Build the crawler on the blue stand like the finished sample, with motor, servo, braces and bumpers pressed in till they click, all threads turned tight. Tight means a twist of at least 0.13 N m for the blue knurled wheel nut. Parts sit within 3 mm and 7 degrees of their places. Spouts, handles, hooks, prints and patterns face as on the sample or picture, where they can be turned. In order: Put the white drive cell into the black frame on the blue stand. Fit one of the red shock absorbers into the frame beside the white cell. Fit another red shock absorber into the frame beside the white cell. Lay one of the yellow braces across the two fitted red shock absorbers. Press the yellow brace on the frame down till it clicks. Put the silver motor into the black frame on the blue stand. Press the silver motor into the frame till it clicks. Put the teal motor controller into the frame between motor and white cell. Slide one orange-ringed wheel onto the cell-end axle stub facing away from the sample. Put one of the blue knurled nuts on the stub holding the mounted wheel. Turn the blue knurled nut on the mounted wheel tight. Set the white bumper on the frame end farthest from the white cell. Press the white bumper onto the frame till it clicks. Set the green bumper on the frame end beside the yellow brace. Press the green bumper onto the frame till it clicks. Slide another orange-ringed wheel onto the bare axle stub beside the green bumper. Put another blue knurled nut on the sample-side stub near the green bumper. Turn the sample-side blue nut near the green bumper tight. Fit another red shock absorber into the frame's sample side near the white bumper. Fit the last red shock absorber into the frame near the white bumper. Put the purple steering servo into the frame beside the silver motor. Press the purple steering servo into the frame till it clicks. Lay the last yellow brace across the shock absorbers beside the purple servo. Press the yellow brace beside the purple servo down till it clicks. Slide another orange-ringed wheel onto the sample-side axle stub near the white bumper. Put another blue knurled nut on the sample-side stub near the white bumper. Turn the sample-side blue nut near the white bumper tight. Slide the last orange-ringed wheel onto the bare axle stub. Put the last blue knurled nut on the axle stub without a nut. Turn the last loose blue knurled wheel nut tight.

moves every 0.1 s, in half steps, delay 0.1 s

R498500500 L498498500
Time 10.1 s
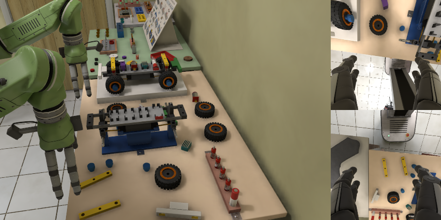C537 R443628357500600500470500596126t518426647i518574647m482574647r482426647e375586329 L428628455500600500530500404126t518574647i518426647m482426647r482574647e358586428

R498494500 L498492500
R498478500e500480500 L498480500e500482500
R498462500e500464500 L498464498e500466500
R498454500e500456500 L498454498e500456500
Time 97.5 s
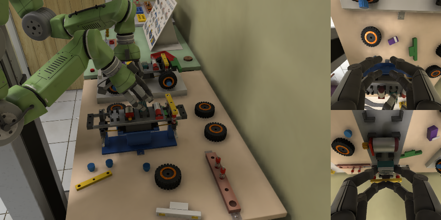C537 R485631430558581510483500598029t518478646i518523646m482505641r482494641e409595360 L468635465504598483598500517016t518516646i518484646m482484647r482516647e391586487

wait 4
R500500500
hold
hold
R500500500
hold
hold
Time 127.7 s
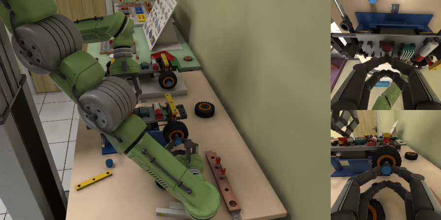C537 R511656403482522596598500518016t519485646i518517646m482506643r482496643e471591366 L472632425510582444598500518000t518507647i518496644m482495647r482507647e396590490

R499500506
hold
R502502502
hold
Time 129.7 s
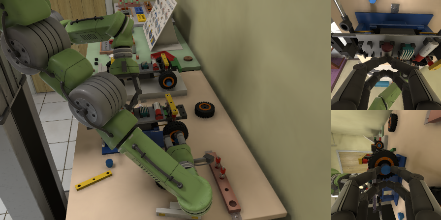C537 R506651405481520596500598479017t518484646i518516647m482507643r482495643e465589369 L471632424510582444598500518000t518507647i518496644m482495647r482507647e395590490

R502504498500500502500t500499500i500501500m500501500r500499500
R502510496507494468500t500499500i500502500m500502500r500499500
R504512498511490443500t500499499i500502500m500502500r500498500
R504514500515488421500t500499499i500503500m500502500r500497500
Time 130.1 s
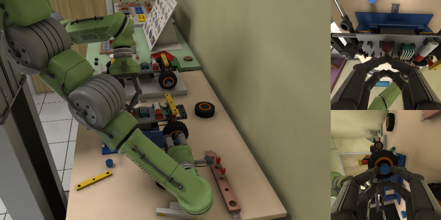C537 R506653404481520596518597483022t518481647i518518647m482509643r482494643e465591369 L472632424510582444598500518000t518507647i518496644m482495647r482507647e395590490

R506516501518486407500t500498499i500504500m500503500r500496500e488526505
R510514501519484401500t500498500
R512512501517484401500
R514508501517484401500m500504501r500496501
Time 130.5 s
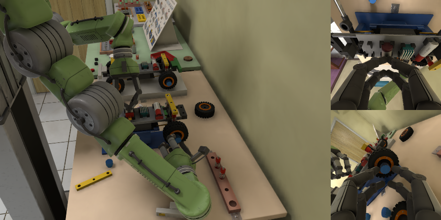C537 R508655404484520597578563500027t518479646i518522647m482512643r482490643e463596369 L472632424510582444598500518000t518507647i518496644m482495647r482507647e396591490

R514508501517484399500t500501500m500506502r500492502
R516506501515484399500i500499499m500507502r500491502
R516504503513484399500m500506502r500493502
R518500504513484399500r500495502
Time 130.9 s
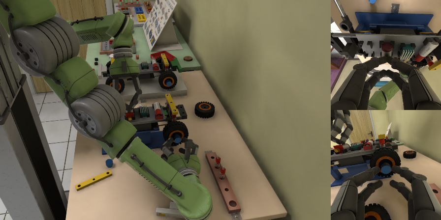C537 R511656405487519597599494514026t518479646i518521647m482518645r482482645e464597369 L472632424510582444598500518000t518507647i518496644m482495647r482507647e396591490

R516496503513484399500m500503501
R516492503513486397500
R512492503511486397500
R510490503509486398500
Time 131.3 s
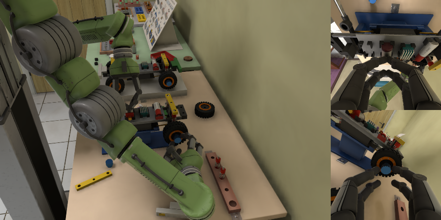C537 R514655405491518598565427520025t518480646i518521647m482521646r482480647e463598370 L472632424510582444598500518000t518507647i518496644m482495647r482507647e396591490

R508488503509486398500
R506486503509486398500
R504486502507486402500t500502500i500497500m500498500r500503500
R502488502506488412500t500504500i500495500m500496500r500505500
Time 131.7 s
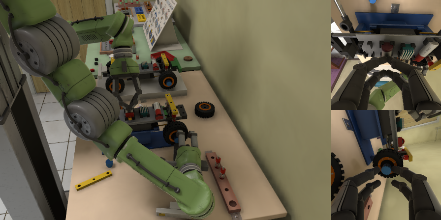C537 R515652406495518598496402518025t518480646i518521647m482521646r482480647e459601372 L472632424510582444598500518000t518507647i518496644m482495647r482507647e396591490

R500490502504490428500r500505500
R498494502502492450500t500504501i500500499m500496501r500504500
R500498500502496472500t500499500i500498499m500500501r500501499
R502502500500500498500t500505498i500491497m500493498r500508497
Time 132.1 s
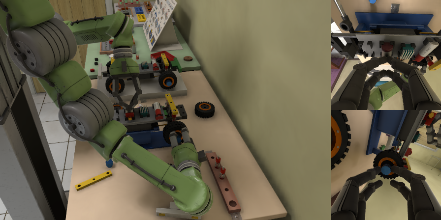C537 R514650406496518598458411515021t518483647i518520646m482517647r482485647e456602373 L472632424510582444598500518000t518507647i518496644m482495647r482507647e396591490

R504504500498504522500t500510496i500483494m500486494r500514494
R504508500497508554500t500513494i500478491m500482491r500518492
R504514500497510580500t500512495i500479492m500487494r500513494
R504516500493512598500t500513495i500479492m500491496r500510496
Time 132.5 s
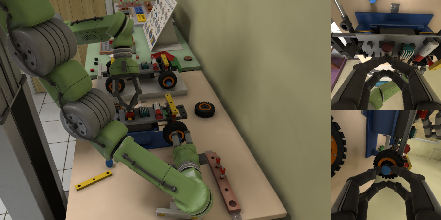C537 R514652406495518598492402517017t518484646i518517646m482507642r482495642e459601372 L471632424510582444598500518000t518507647i518496644m482495647r482507647e396591490

R502516498491514606500
R498516498490516610500
R494516499490516610500i500478491
R492514499488516609500
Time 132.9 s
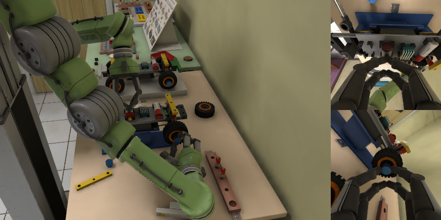C537 R513655405491518598565427519017t518485646i518518647m482507643r482496642e464598369 L471632424510582444598500518000t518507647i518496644m482495647r482507647e396591490

R490512499486516611500
R488508499486516611500
R486506499484516609500e494500501
R486502499482518611500e486504505
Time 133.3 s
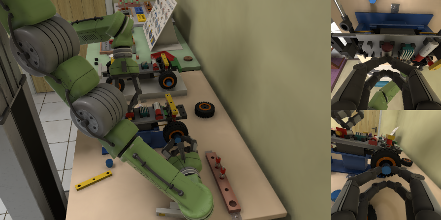C537 R510656405487519597599499514016t518485645i518517647m482507643r482496642e465596369 L471632424510582444598500518000t518507647i518496644m482495647r482507647e396591490

R486498499482518611500e486504505
R488496499482518609500e490502503
R490494501482518609500e492496503
R492490501480518609500
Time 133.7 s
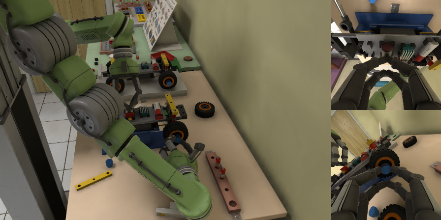C537 R507655404484519597570571498016t518484646i518517647m482507643r482496642e463596370 L471632424510582444598500518000t518507647i518496644m482495647r482507647e395590490

R494490501479518607500
R496490502479516599500
R498490504481514585500
R500496504487508551500
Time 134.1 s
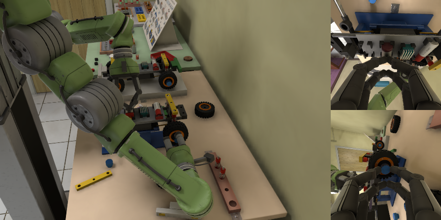C537 R506652404481520596506598481017t518484646i518516647m482507643r482496642e463592370 L472632424510582444598500518000t518507647i518496644m482495647r482507647e395590490

hold
hold
hold
R500504502501500494500t500506498i500489496m500495498r500504498
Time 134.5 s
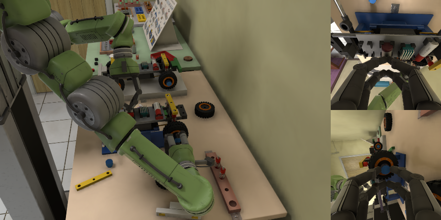C537 R506651404480520596498598479017t518484646i518516647m482507643r482496642e464592370 L471632424510582444598500518000t518507647i518496644m482495647r482507647e395590490

R500506502501498484500t500500499i500499500m500499500r500501500
R502510502507494461500t500499500i500501500m500501500r500499500
R502514502512488435500t500499500i500502500m500502500r500498500
R506514503516486413500t500499500i500503500m500502500r500498500
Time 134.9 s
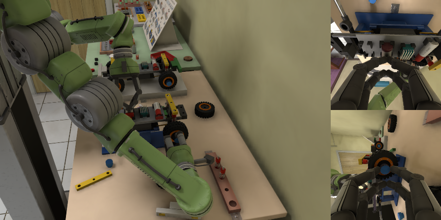C537 R506653404482520596526595485021t518481646i518518647m482509643r482494643e462594370 L472632424510582444598500518000t518507647i518496644m482495647r482507647e395590490

R508516501519484399500t500498500i500503500m500503500r500497500
R512514501519482393500e502516498
R516512501518482389500
R518510504518482389500m500505501r500493501
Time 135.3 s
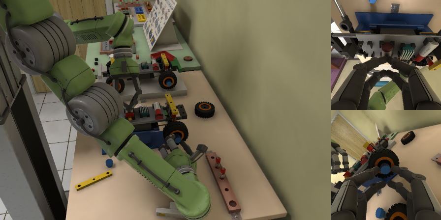C537 R508656405485519597586551503025t518479646i518520647m482512643r482492643e462597370 L472632424510582444598500518000t518507647i518496644m482495647r482507647e395591490

R518506504518482389500i500501499m500507502r500491502
R518502504516484389500m500507502r500490503
R518498504514484389500m500506502
R516496503514484387500r500495502
